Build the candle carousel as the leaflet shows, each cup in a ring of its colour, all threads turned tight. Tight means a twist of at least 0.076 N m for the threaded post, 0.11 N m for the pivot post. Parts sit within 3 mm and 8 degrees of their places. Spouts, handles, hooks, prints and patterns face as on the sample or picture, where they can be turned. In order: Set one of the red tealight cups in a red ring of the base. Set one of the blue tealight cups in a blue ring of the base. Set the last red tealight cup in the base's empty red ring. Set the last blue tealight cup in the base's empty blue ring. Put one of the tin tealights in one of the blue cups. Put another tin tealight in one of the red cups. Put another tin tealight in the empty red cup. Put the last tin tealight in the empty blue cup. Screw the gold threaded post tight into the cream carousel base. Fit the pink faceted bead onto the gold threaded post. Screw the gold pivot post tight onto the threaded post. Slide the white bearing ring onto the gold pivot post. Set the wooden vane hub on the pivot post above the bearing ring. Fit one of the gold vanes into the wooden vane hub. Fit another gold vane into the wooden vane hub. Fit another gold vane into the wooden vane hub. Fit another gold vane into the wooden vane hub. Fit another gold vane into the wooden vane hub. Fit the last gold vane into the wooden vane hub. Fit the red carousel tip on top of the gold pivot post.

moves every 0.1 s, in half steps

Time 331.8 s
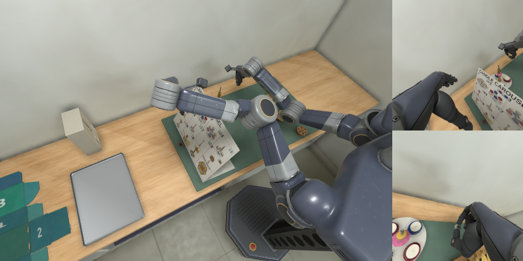C558 R561695450501600500501500600003t517533606i518559608m506544567r490542560l478540554e624684392 L488640370517597515528510405096t515512623i521394624m504394625r487393622l472396602e554622342

R419468446
R423470448
R428476451
R444486462
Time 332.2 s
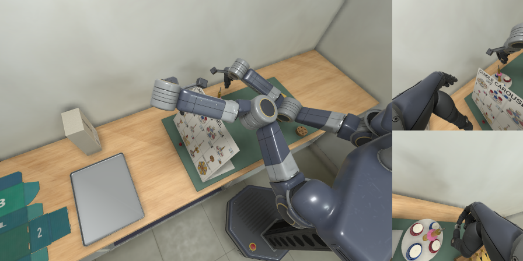C558 R544690439501600500500500600003t517533607i518559608m506543567r490541560l478540554e612673386 L488640370517597516528510405096t515512623i521394624m504394625r487393622l472396602e554622342

R462498473
R481506484
R492508493
R502504499
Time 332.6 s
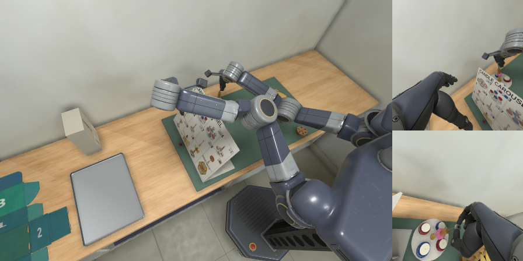C558 R540691436501600500500500600003t517533607i518559608m506543567r490541560l478540554e608670383 L488640370517597516528510405096t515512623i521394624m504394625r487393622l472396602e554622342

hold
R504500499
hold
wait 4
R506498501
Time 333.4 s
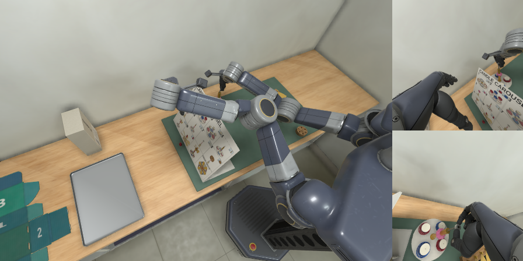C558 R540691436501600500500500600003t517533607i518559608m506543567r490541560l478540554e608671383 L488640370517597516528510405096t515512623i521394624m504394625r487393622l472396602e554622342

hold
R506500501
R504500499
hold
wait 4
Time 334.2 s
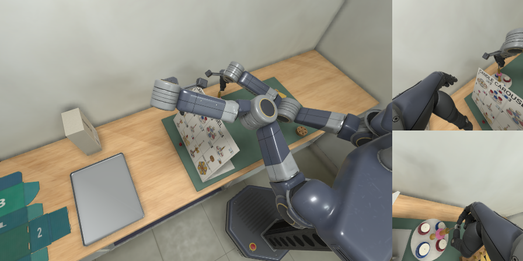C558 R540691437501600500500500600003t517533607i518559608m506543567r490541560l478540554e608671384 L488640370517597516528510405096t515512623i521394624m504394625r487393622l472396602e554622342

R502502499
R500506500
R500508500
R503508500
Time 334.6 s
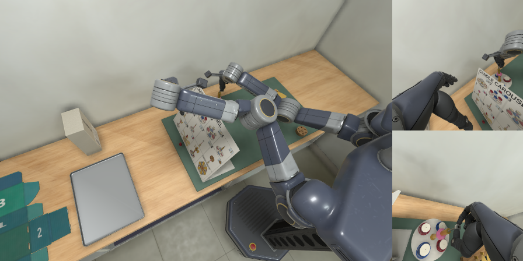C558 R540693437501600500500500600003t517533607i518559608m506543567r490541560l478540554e608671383 L488640370517597516528510405096t515512623i521394624m504394625r487393622l472396602e554622342

R504516499
R504526499
R502530499
R502528499
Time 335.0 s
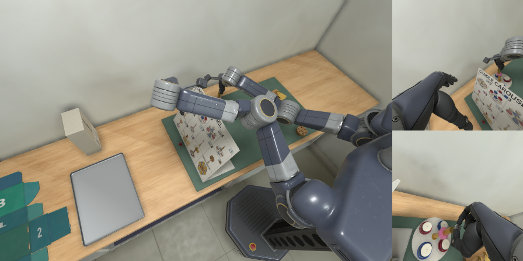C558 R540699437501600500500500600003t517533607i518559608m506543567r490541560l478540554e609674383 L488640370517597516528510405096t515512623i521394624m504394625r487393622l472396602e554622342

R503528498
R504526499
R504520499
R502512499
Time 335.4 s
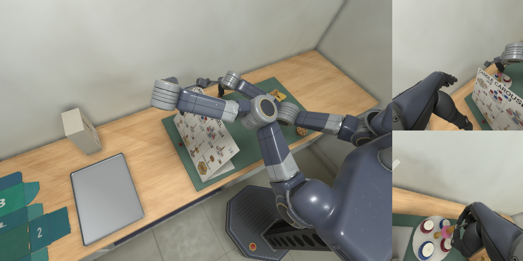C558 R540704437501600500500500600003t517533607i518559608m506543567r490541560l478540554e610677382 L488640370517597516528510405096t515512623i521394624m504394625r487393622l472396602e554622342

R502504499
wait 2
Rt500501499i500499499
R504498499t499500500i500499500
Rt500498500i500502500
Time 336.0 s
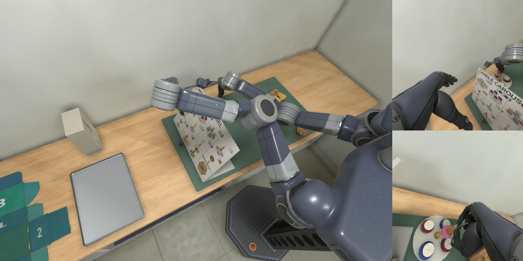C558 R540704437501600500500500600004t517533606i518560608m506543567r490541560l478540554e610677382 L488640370517597516528510405096t515512623i521394624m504394625r487393622l472396602e554622342

R502494499t500497500i500503500
R502482499t500495501i499504499
R503466498t500495500i499506500m500500502r500500501l500500501
R504454499t500497500m500500503r500499503l500500502
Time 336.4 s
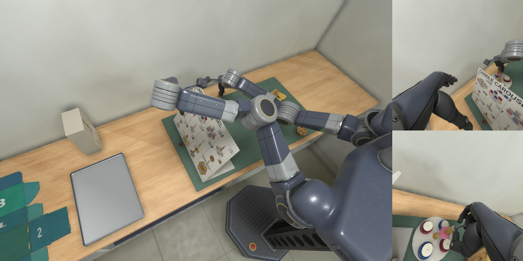C558 R540700437501600500500500600012t517527607i517565608m506543568r490541561l478540555e610675383 L488640370517597516528510405096t515512623i521394624m504394625r487393622l472396602e554622342

R504450499m500500506r500499504l500500503
R503454500r500499503
R503466498r500500502
R503480498r500500502l501500501
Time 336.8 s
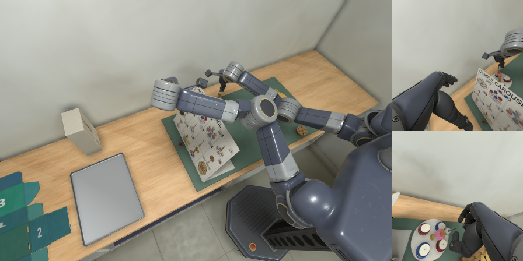C558 R540691437501600500500500600013t517527607i517567608m506543573r490540564l478540557e608671383 L488640370517597516528510405096t515512623i521394624m504394625r487393622l472396602e554622342

Rm500500501l501500501
hold
Rl500499501
hold
Rt501498504i500504506m499500504
Rt501488513i500516515m499505522
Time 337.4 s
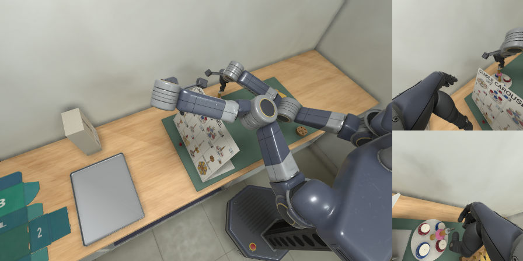C558 R540691437501600500500500600016t518526609i517570612m506543577r490540566l478539559e608670383 L488640370517597516528510405096t515512623i521394624m504394625r487393622l472396602e554622342

Rt501476517i504529516m498528543
Rt499471513i506532509m500552544
Rt499473504i505519502m499552527l501500501
Rt497484499i503507500m502537508
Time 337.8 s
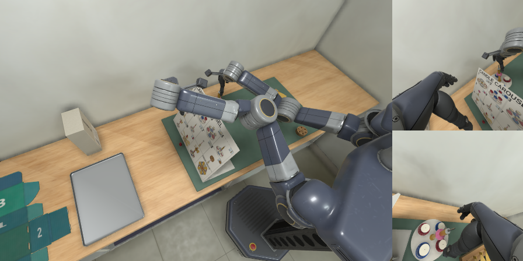C558 R540691437501600500500500600091t517493624i522603625m505595626r490540566l479539559e608670383 L488640370517597516528510405096t515512623i521394624m504394625r487393622l472396602e554622342

Rt498492498i502503499m502518500
hold
Rm501503500
hold
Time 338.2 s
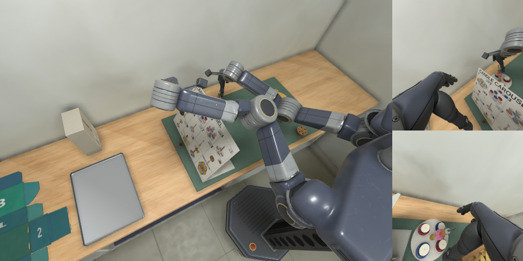C558 R540691437501600500500500600096t515488623i524603625m507607625r490540566l479539560e608670383 L488640370517597516528510405096t515512623i521394624m504394625r487393622l472396602e554622342

Re508488517
Re513482528
Re516480528
Re516478528
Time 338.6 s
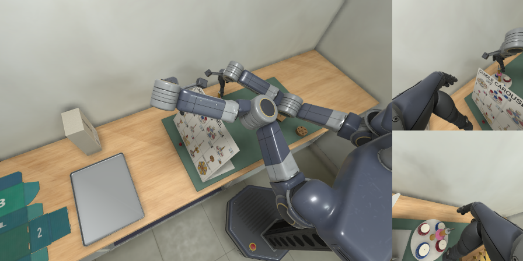C558 R540691437501600501500499600096t515488623i524603625m507607625r490540566l479539560e611668388 L488640370517597516528510405096t515512623i521394624m504394625r487393622l472396602e554622342

Re514476525
Re512474523
Re511472522
Re510470520
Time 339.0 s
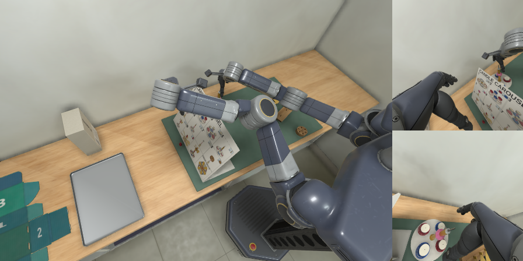C558 R540691437501600501500499600096t515488623i524604625m507607625r490540566l479539560e614663394 L488640370517597516528510405096t515512623i521394624m504394625r487393622l472396602e554622342

Re509466518
Re509466516
Re510468513
Re506464511
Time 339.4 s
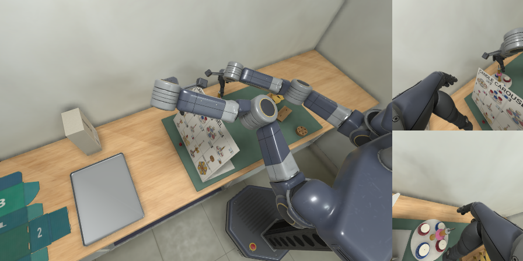C558 R540691437501600501500499600096t515488623i524604625m507607625r490540566l479539560e617656398 L488640370517597516528510405096t515512623i521394624m504394625r487393622l472396602e554622342

Re506464508
Re504470505
hold
hold
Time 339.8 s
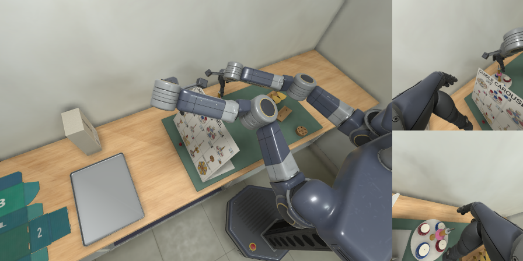C558 R540691437501600500501500600096t515488623i524604625m507607625r490540566l479539560e618650399 L488640370517597516528510405096t515512623i521394624m504394625r487393622l472396602e554622342

hold
hold
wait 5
R514498495500502500500t500510502i500496501m500496500
R530498490i500488501m500488500
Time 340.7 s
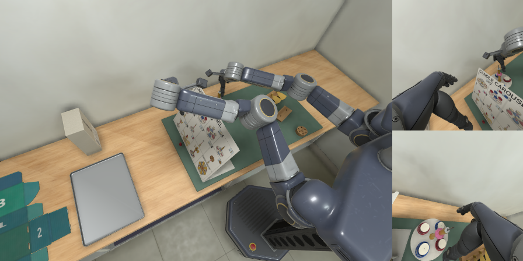C558 R542691436501600500501500600095t515492624i524600626m507604625r490540566l479539560e619650400 L488640370517597516528510405096t515512623i521394624m504394625r487393622l472396602e554622342

R554500485500506500500t500509501
R572504479500510500500t500505500m500490500
R588512474498514501500t500504500i500501499
R598518471498516501500t499500500i500502499m499500500e569526536
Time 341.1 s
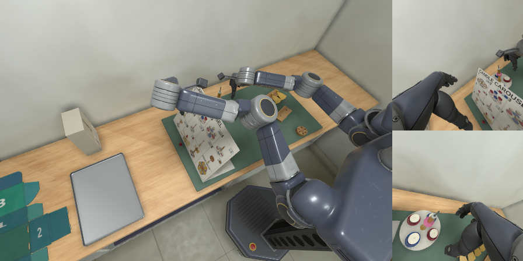C558 R558693431500600500509500600077t515500625i524593626m507592625r490540566l479539560e631655408 L488640370517597516528510405096t515512623i521394624m504394625r487393622l472396602e554621342

R600522470499518498500t500505501i500498500m500498500r500500499l500500499e569528528
R599522468499520498500t500502500i500498500m500499500r500500501l500500499e564526522
R599524468499520498500t500503500i500499500m500498500r500500499e566510521
R600526470499522498500t500506500i500498500m500496500r500500498l500500498e568484521
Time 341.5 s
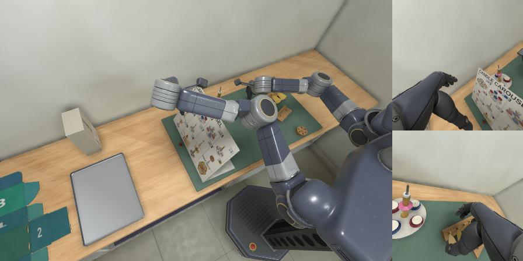C558 R579698425500600501524500597073t515503625i524592626m506591625r490540566l479539559e647659414 L488640370517597515528510405096t515512623i521394624m504394625r487393622l472396602e554622342

R600526470499524498500t500499500i500500499m500500499r500500501l500500501e570466520
R599526468499524498500i500500499m500501500r500500501e564460515
R599526468499524498500i500501500e560456510
R599526468499524498500e560452507
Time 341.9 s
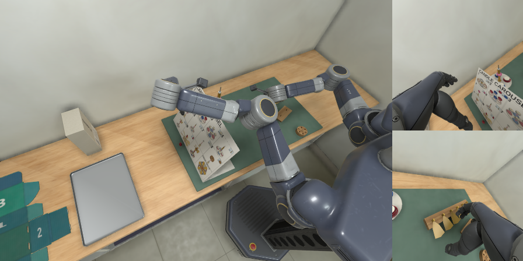C558 R601704418500600501541499591074t515502625i524592625m506592625r490540566l478539560e662651417 L488640370517597515528510405096t515512623i521394624m504394625r487393622l472396602e554622342

R599528468497526500500e558450501
R597528470497526500500e556442498
R598528471499524498500e550456493
R598528471499524498500e560486493
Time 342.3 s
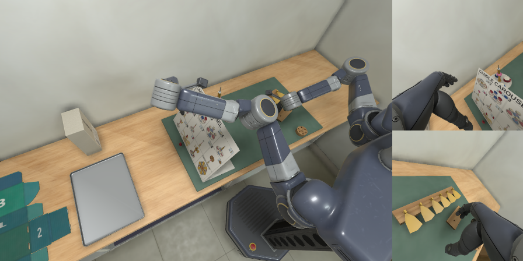C558 R622710412500600500557500582074t515502625i524591625m506592625r490540566l478539560e674640416 L488640370517597516528510405096t515512623i521394624m504394625r487393622l472396602e554622342

R597532470500522500500e563510490
R596532468500522500500e569516488
R596532468499520498500e570518483
R594532469499518498500e570514477
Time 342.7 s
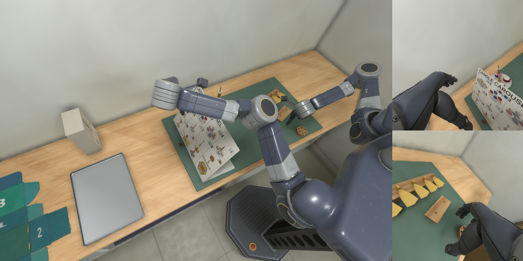C558 R644718405499600500569501572074t515502625i524591625m506592625r490540566l478539560e690643413 L488640370517597515528510405096t515512623i521394624m504394625r487393622l472396602e554622342

R591532472500516500500e568506471
R585532474500514500500
R568532477499510498500
R550530483499508498500
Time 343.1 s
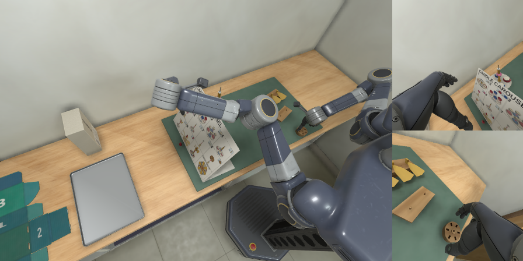C558 R661725400499600499576501565074t515502625i524591625m506592625r490540566l478539560e705645407 L489640370517597515528510405096t515512623i521394624m504394625r487393622l472396602e554622342

R530524490
R515514494502502499500
R505506496
hold
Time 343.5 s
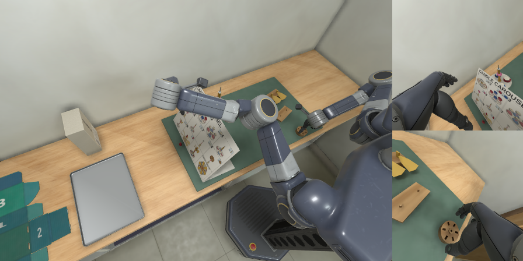C558 R664728399500600500577500564074t515502625i524591625m506592625r490540566l478539560e708646405 L488640370517597515528510405096t515512623i521394624m504394625r487393622l472396602e553622342

R499498498500500500500
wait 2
R502500499
hold
R502506499
R500520497
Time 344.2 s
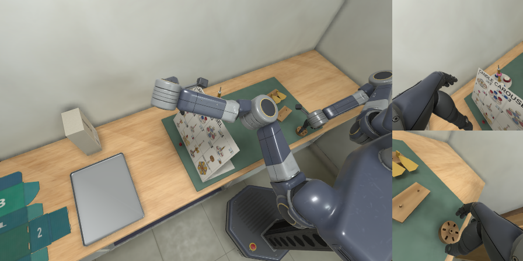C558 R664729399500600500577500564074t515502625i524591625m506592625r490540566l478539560e708647405 L488640370517597515528510405096t515512623i521394624m504394625r487393622l472396602e554622342

R500530497
R500532500e498538497
R502526499e507538492
R500516497e502524496
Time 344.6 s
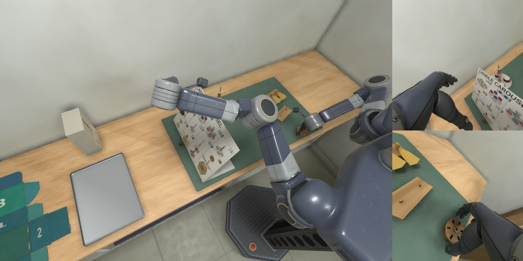C558 R664736399500600500577500564074t515502625i524591625m506592625r490540566l478539560e708653404 L488640370517597515528510405096t515512623i521394624m504394625r487393622l472396602e554622342

R500508497
hold
hold
hold
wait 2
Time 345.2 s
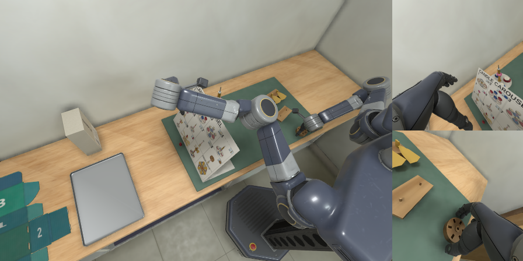C558 R664737399500600500577500564074t515502625i524591625m506592625r490540566l478539560e708655404 L488640370517597515528510405096t515512623i521394624m504394625r487393622l472396602e554622342

R498498497
hold
hold
hold
Rt500506500i500491500m500492500
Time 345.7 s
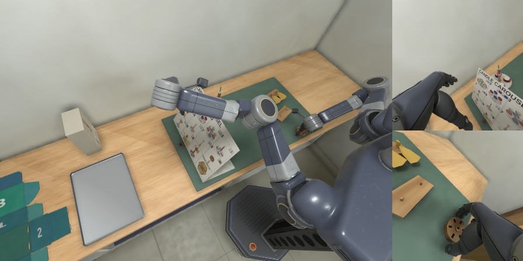C558 R663737399500600500577500564074t515502625i524591625m506591625r490540566l478539560e708655405 L488640370517597515528510405096t515512623i521394624m504394625r487393622l472396602e554622342

R500502497t500510500i500488500m500488500
Ri500488500m500488500
Rt500509500i500495500m500495500
Rt500500499i500499500m500499500
Rt500507500i500497500m500497499r500500498l501500498
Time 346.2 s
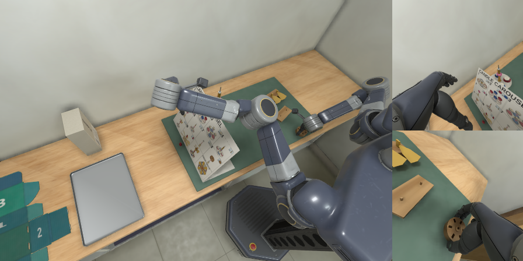C558 R663737399500600500577500564056t515510625i524580625m506581626r490540566l478539560e708655405 L488640370517597515528510405096t515512623i521394624m504394625r487393622l472396602e554622342

Rt501513499i499493499m500493498r500500497l501500497
R500498500t501516499m500493498
R499488498t501518498i499490499m500490498r500500497l501500497
R494476499500498500500r500500497
